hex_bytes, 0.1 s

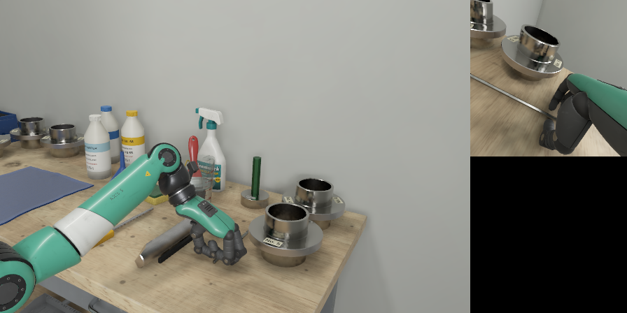R -20 511 773, 5 99 9, 87 0 -50, 12, tips 24 34 133, 26 79 135, 8 54 93. Camera 511, 1 31 95, 100 -4 0

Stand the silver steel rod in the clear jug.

800800800800800800EAA80080080080080080080080D7F1
